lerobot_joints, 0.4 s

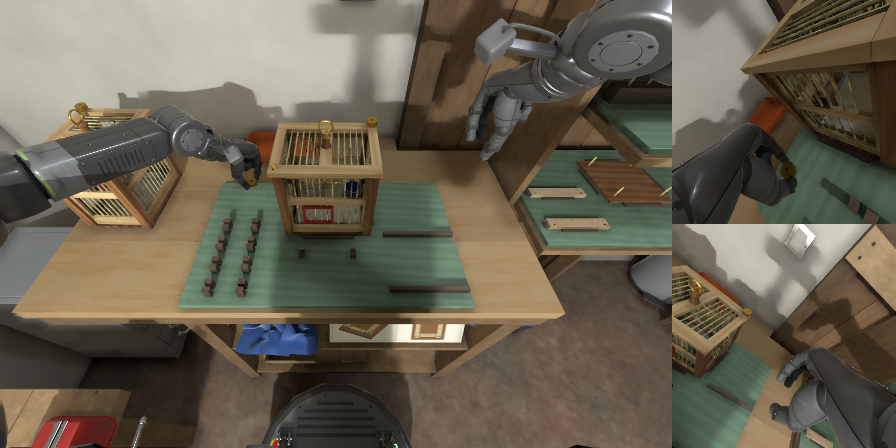R joints 123 58 -102 118 -101 77 -119, 459 -230 1128, 0 0 -100, 100 0 0, 30, tips 15 24 125, 24 69 125, 6 69 125, -10 40 66, -21 39 60. L joints 86 44 -96 80 82 -43 10, 601 211 914, 0 0 -100, -87 50 0, 10, tips 15 -28 124, 15 -62 125, 6 -44 64, -10 -42 56, -22 -41 51. Torso joints 311. Base. Head 0 50. Camera 83 0 1396, 62 0 -79, 0 -100 0
{"right_j1.pos": 122.9, "right_j2.pos": 58.4, "right_j3.pos": -101.8, "right_j4.pos": 117.8, "right_j5.pos": -100.8, "right_j6.pos": 76.7, "right_j7.pos": -119.0, "right_grip.pos": 31, "right_thumb_x.pos": 15.1, "right_thumb_y.pos": 24.4, "right_thumb_z.pos": 124.7, "right_index_x.pos": 23.5, "right_index_y.pos": 69.3, "right_index_z.pos": 125.4, "right_middle_x.pos": 6.4, "right_middle_y.pos": 69.4, "right_middle_z.pos": 125.1, "right_ring_x.pos": -10.1, "right_ring_y.pos": 40.2, "right_ring_z.pos": 66.0, "right_little_x.pos": -21.3, "right_little_y.pos": 39.2, "right_little_z.pos": 59.7, "left_j1.pos": 86.1, "left_j2.pos": 44.2, "left_j3.pos": -96.2, "left_j4.pos": 80.3, "left_j5.pos": 81.9, "left_j6.pos": -42.6, "left_j7.pos": 9.5, "left_grip.pos": 10, "left_thumb_x.pos": 15.0, "left_thumb_y.pos": -28.3, "left_thumb_z.pos": 124.3, "left_index_x.pos": 15.3, "left_index_y.pos": -62.4, "left_index_z.pos": 125.3, "left_middle_x.pos": 6.4, "left_middle_y.pos": -43.9, "left_middle_z.pos": 63.8, "left_ring_x.pos": -10.1, "left_ring_y.pos": -41.6, "left_ring_z.pos": 56.2, "left_little_x.pos": -21.7, "left_little_y.pos": -41.4, "left_little_z.pos": 51.2, "t1.pos": 311.5, "forward.pos": 0.0, "left.pos": 0.0, "turn_left.pos": 0.0, "pan.pos": 0.1, "tilt.pos": 50.1}

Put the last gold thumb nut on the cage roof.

{"right_j1.pos": 122.9, "right_j2.pos": 58.4, "right_j3.pos": -101.8, "right_j4.pos": 117.7, "right_j5.pos": -100.8, "right_j6.pos": 76.7, "right_j7.pos": -119.0, "right_grip.pos": 31, "right_thumb_x.pos": 14.9, "right_thumb_y.pos": 24.3, "right_thumb_z.pos": 124.7, "right_index_x.pos": 23.6, "right_index_y.pos": 69.3, "right_index_z.pos": 125.5, "right_middle_x.pos": 6.2, "right_middle_y.pos": 70.0, "right_middle_z.pos": 124.9, "right_ring_x.pos": -10.1, "right_ring_y.pos": 40.3, "right_ring_z.pos": 65.9, "right_little_x.pos": -21.1, "right_little_y.pos": 39.3, "right_little_z.pos": 59.8, "left_j1.pos": 95.8, "left_j2.pos": 45.3, "left_j3.pos": -92.8, "left_j4.pos": 82.4, "left_j5.pos": 87.7, "left_j6.pos": -53.8, "left_j7.pos": 8.7, "left_grip.pos": 0, "left_thumb_x.pos": 16.1, "left_thumb_y.pos": -40.5, "left_thumb_z.pos": 121.3, "left_index_x.pos": 17.5, "left_index_y.pos": -51.4, "left_index_z.pos": 122.5, "left_middle_x.pos": 6.4, "left_middle_y.pos": -44.9, "left_middle_z.pos": 63.0, "left_ring_x.pos": -10.5, "left_ring_y.pos": -41.9, "left_ring_z.pos": 55.8, "left_little_x.pos": -21.5, "left_little_y.pos": -42.0, "left_little_z.pos": 50.8, "t1.pos": 311.3, "forward.pos": 0.0, "left.pos": 0.0, "turn_left.pos": 0.0, "pan.pos": 0.1, "tilt.pos": 50.1}
